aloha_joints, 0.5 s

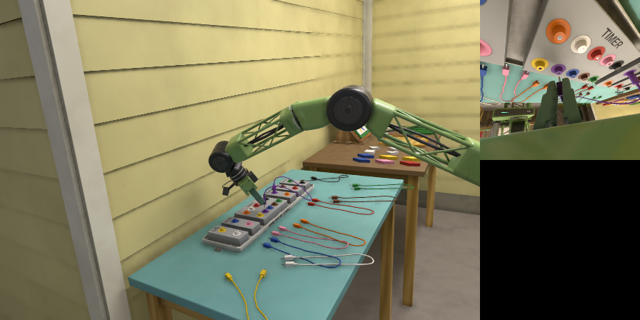R joints -10 59 57 -19 92 149, 997 80 894, -39 -39 -83, 71 -71 0, 11. Torso joints 554. Base. Camera 367 1144 1400, 54 -80 -26, -84 -54 -8
[-0.168, 1.021, 1.003, -0.328, 1.613, 2.597, 0.10, 0.554, 0.000, 0.000, 0.000]

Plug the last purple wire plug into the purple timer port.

[-0.167, 1.028, 1.010, -0.328, 1.599, 2.601, 0.00, 0.554, 0.000, 0.000, 0.000]
